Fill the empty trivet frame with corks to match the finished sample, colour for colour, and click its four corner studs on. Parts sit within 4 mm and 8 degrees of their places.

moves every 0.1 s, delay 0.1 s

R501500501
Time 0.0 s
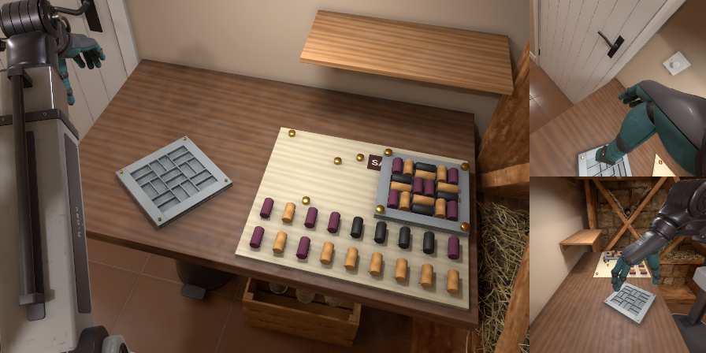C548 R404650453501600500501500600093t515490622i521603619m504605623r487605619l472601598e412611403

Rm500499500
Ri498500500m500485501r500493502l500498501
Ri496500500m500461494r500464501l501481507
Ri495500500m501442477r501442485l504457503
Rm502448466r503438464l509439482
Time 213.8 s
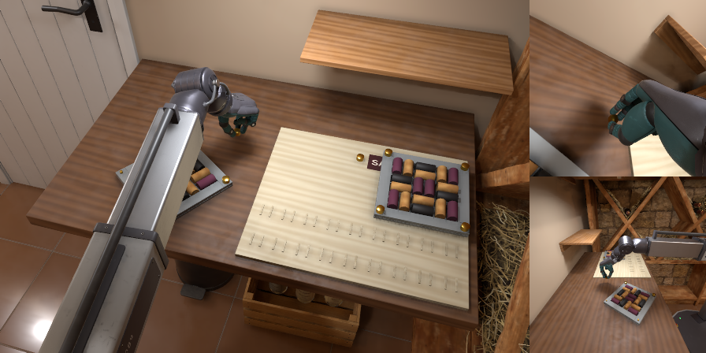C548 R484694462500600499569500573010t515535621i524560622m506559622r492529565l483531556e462646416

R447502510500505501500
R449504510500504500500
R454507510500504500500
R462511508499505501500
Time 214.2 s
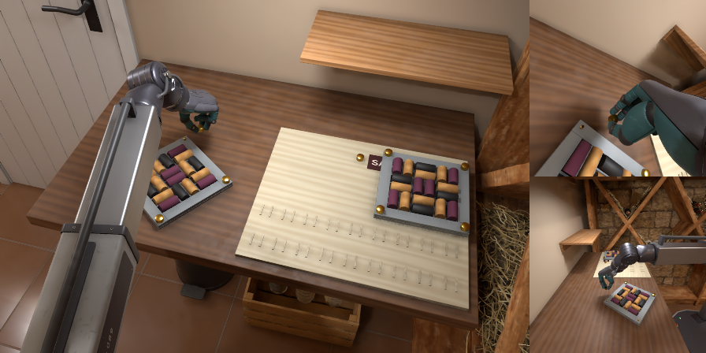C548 R459695467501600500574500567010t515535621i524560622m506559622r492529565l483531556e442647420

R476513505499504501500
R487513503
R496508501500501500500
hold
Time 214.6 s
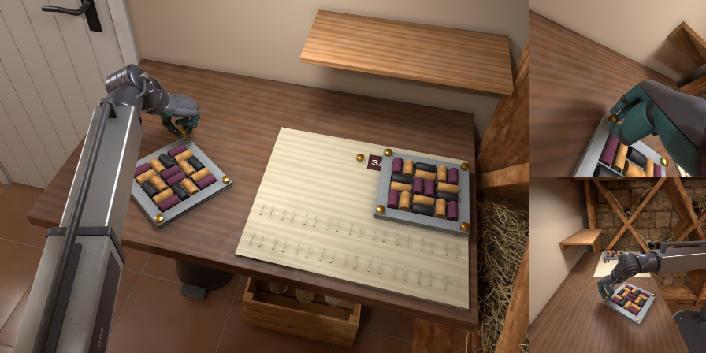C548 R450700469500600499577501563010t515535621i524560622m506559622r492529565l483531556e431651424

hold
Rt500512496r499500498
hold
hold
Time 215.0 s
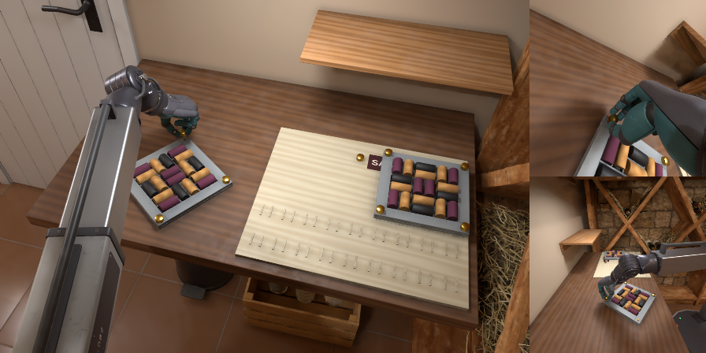C548 R449701469500600499578500563010t515535621i524560622m506559622r492529564l483531556e430652424

hold
R502499500
hold
R501500501
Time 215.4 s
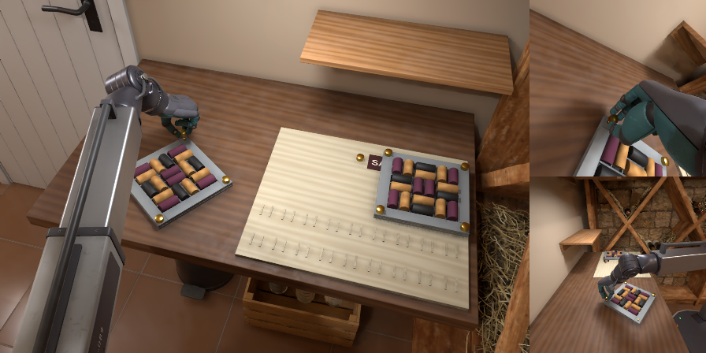C548 R450701469500600499578500563010t515535621i524560622m506559622r492528564l483531556e431652424

hold
hold
R501501499
R501503499
R501505499
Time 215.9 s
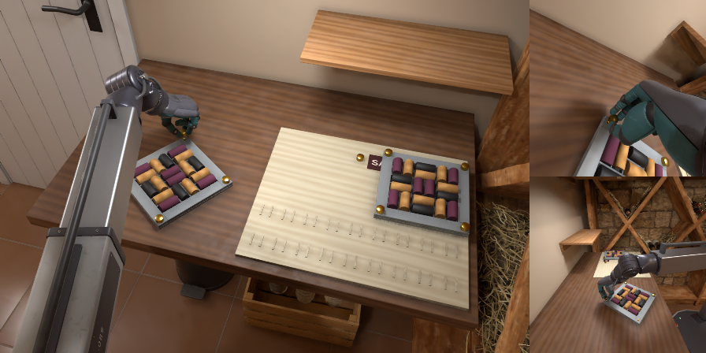C548 R450701469500600499578500563010t515535621i524560622m506559622r492528564l483531556e431652424

R500505500
R500505500
R500505500
R501505500
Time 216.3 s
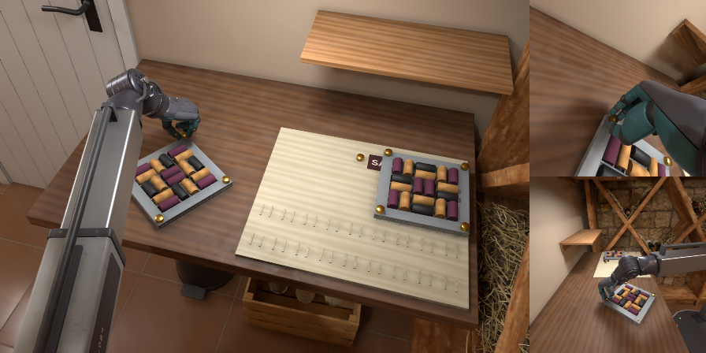C548 R450703469500600499578500563010t515535621i524560622m506559622r492528564l483531556e431654424

R501504500
R501505500
R500505500
R500504500
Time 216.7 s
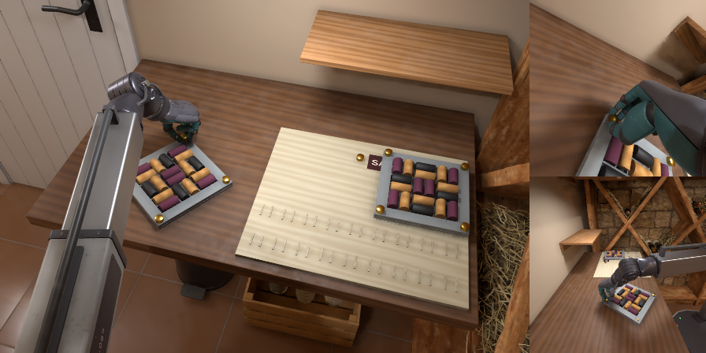C548 R450705469500600499578500563009t514535621i524560622m506559622r492528564l483531556e431655424

hold
Rt502511496i498492498
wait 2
R500501500t501507498i499494499m500496499r500500499
R500500500t500502500i500499500m500499500r500500499
Rt500499500i500501500m500501500r499500500l499500500
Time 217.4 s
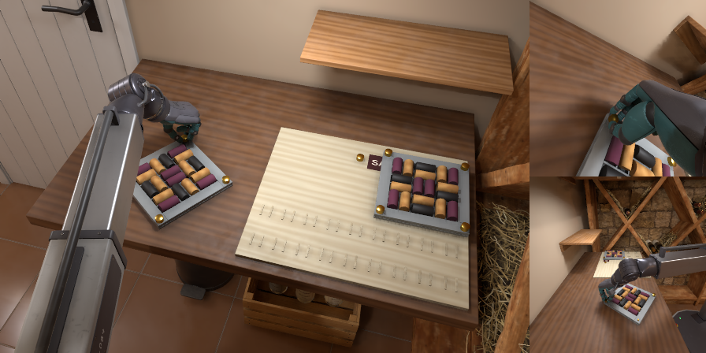C548 R450705469500600499578500563010t514536621i524561623m506559623r492528564l483531556e431656424

Ri500501500r499500500l499500500
Rt500499500i500501500r500500499l501500500
Rt500499500i500501500m500501500r501500500l501500500
Rt500496500i500506500m500504500
R500499501t500492500i500510499m500510500r500500503l500499504
R500490501t501486500i500512499m501515499r499502506l500500509
R504480500i500508500m501510500r499502508l500499509
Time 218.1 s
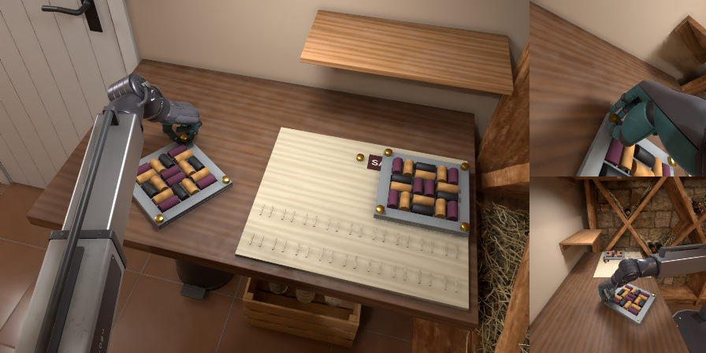C548 R450705469500600499578500563017t514533621i524566623m506563623r492528565l483531556e431656424

R517478498501499500500t501494500i499503500r500501505l500501509
R533482496500497500500i499499501m500500501r500501503l500501505
R545488494500496500500m500499500r500501503l500502505
R550495493500496500500i500499500r500501503
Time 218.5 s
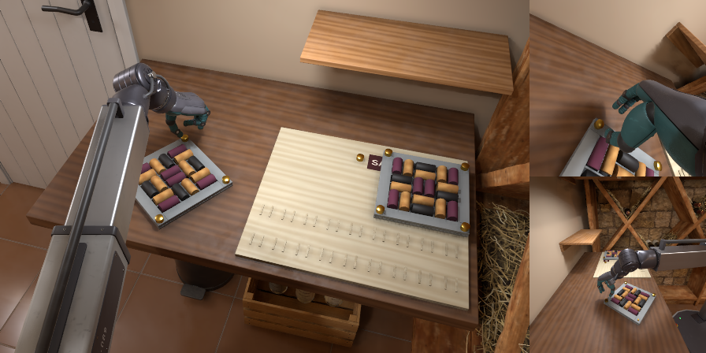C548 R457697468500600500576500565039t515521621i524575623m506575623r492530574l482531566e437649423

R554499492500496500500r500501503
R554500493500497500500l500501502
R553500493500497500500
R553500493501496500500
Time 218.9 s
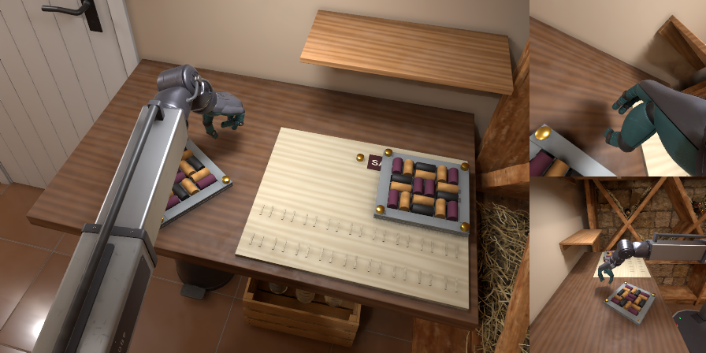C548 R479696465500600499572501569038t515521621i524574623m506574623r492532577l482532569e457647419

R553500492501496500500l500500501
R553500492500496500500
R553500493500496499500
R554500493500497499500
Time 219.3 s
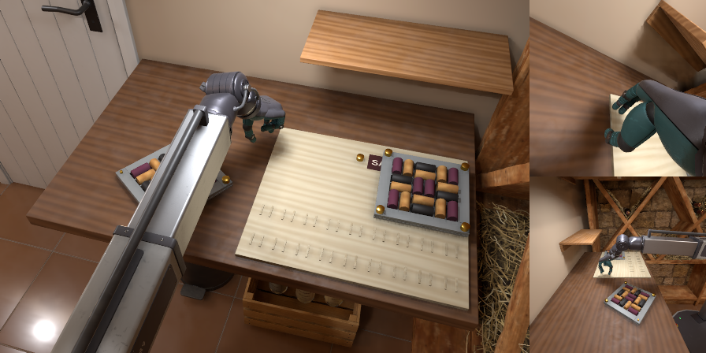C548 R501696461499600500568501573038t515521621i524574623m506574623r492532578l482532570e478647415

R553500493500497500500
R552500493500496500500
R552500492500496499500
R553500492501497499500
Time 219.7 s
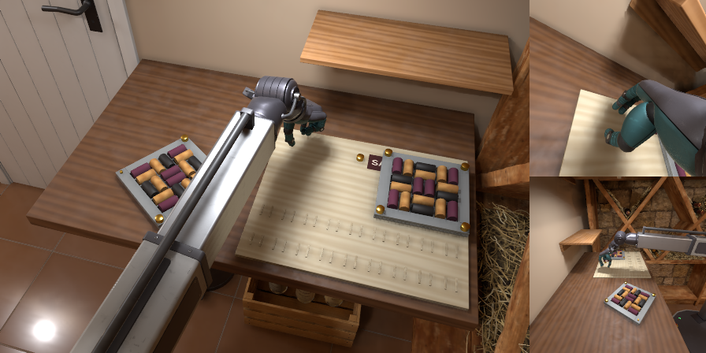C548 R524696458500600499564501577038t515521621i524574623m506574623r492532578l482532570e499647413

R553501493501497500500
R552502493500496500500
R547505493500496500500
R539508494500497500500
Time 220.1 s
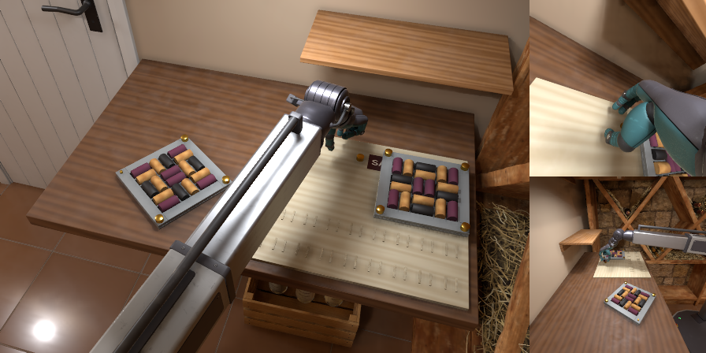C548 R547696455500600500559501581038t515521621i524574623m506574623r492532578l482532570e520648410

R526511497500498499500
R514511499500498499500
R505507499
hold
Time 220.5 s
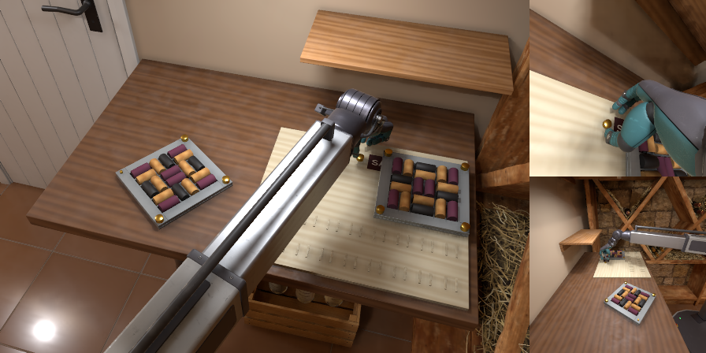C548 R558700453500600499556501583038t515521621i524574623m506574623r492532578l482532570e532651408

R499500500
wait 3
R499500501
R498500501
hold
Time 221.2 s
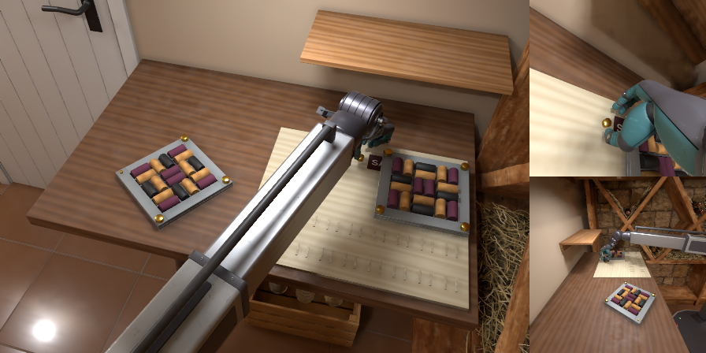C548 R559701453500600499556500583038t515521621i524574623m506574623r492532578l482532570e532652408

hold
hold
R500507500t500503500i500498500m500497500
R500513500t500506500i500494500m500494500
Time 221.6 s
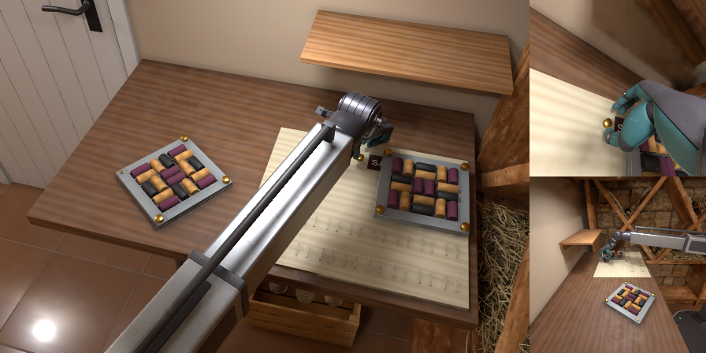C548 R559701453500600499556500583038t515521621i524574623m506574623r492532578l482532570e531652408

R500514500t500509500i500491500m500491500
R500511500t500510501i500489500m500489501
R500508500t500510500i500489499m500489500
R500505500t500509500i500496500m500495500
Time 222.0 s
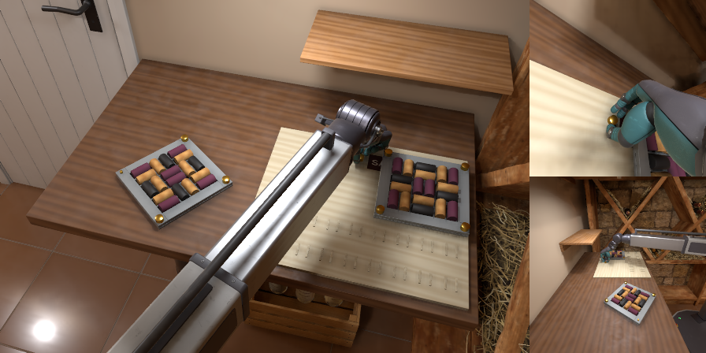C548 R559707453500600499556500583018t515530622i524564623m506563623r492532578l482532570e532657408

Rt500504500i500497500m500496500
Rt500502499i500501500m500497499
Rt500507496i499497499m499494497r500499497l501500498
Rt501513494i499494498m499492496r500499496l502499496
Rt501514495r500499496
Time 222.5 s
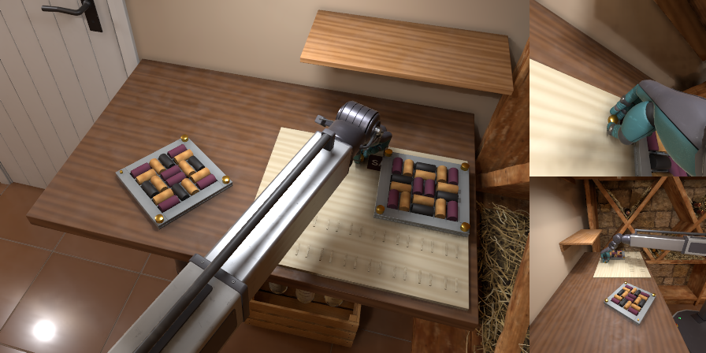C548 R559707453500600500556500583012t516533622i524561623m506560623r492532578l482532570e532657408

Ri499494499r500499496l502499496
Rr500499496l501499496
R499500500r500499496
R499491501i499493498r500499496l501499496
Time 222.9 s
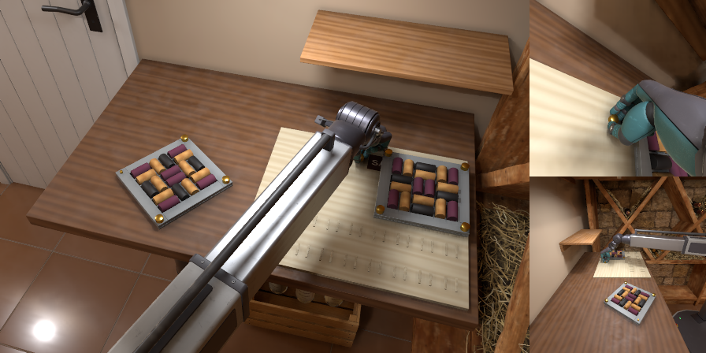C548 R559707453500600500556500583010t516535621i524561622m506559622r492530574l483531565e532657408

R497480501r500499496l501500496
R487472499
R475470498500499500500r500499496l501500498
R461479497r500499496l500500498
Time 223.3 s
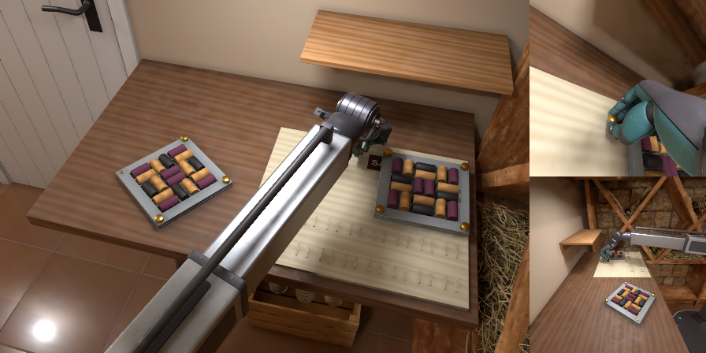C548 R557700453500600500556500583010t516535621i524560622m506559622r492529569l483530560e529651408

R451488497
R446496496t500512496r500500496l500501499
R445499496
R446500496500499501500
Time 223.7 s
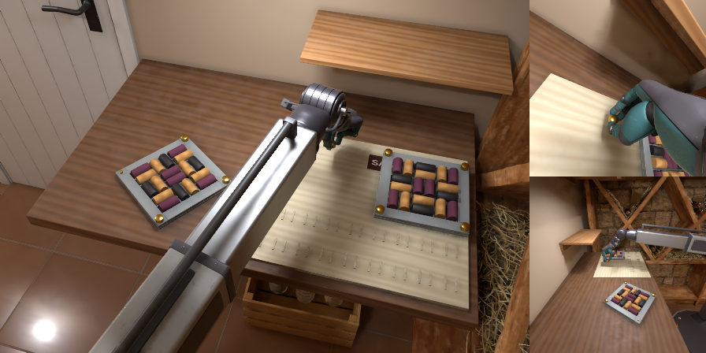C548 R540694452500600500555500583010t516535621i524560622m506559622r492528566l483530558e512646405

R446500496
R446500496
R446500496
R445500496500499500500
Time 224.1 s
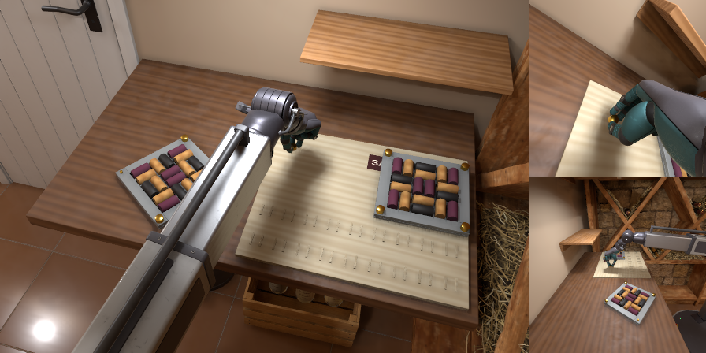C548 R517694450500600500555500584010t515534621i524560622m506559622r492529564l483531557e492646401

R446500496
R446500496
R446500496499499501500
R446500496
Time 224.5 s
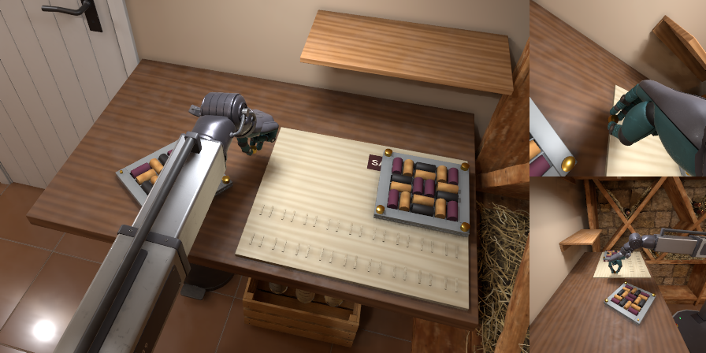C548 R494694448501600500554499584010t515534621i524560622m506559622r492529564l483531557e472646398

R447500496
R447500496
R446500496
R446500496500499500500
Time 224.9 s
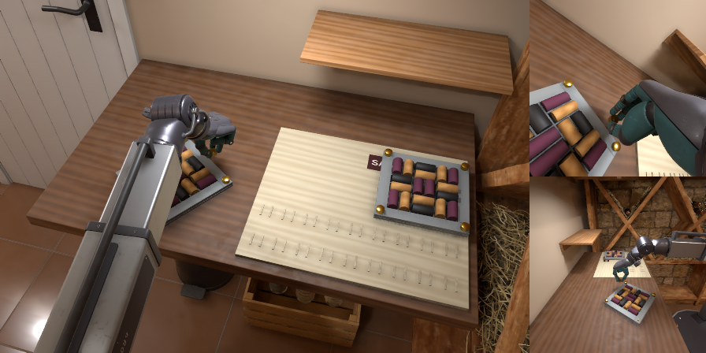C548 R468694445500600500553500584010t515534621i524560622m506559622r492529564l483531557e452646396

R446500495
R446501495499499501500
R447501496
R447502496
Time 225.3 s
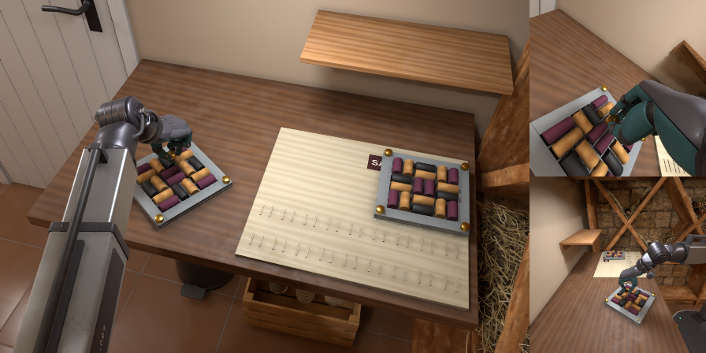C548 R444694443500600500553500585010t515534621i524560622m506559622r492529564l483531557e433646393

R448504496
R453508497500499500500
R462511497
R475513498500499501500
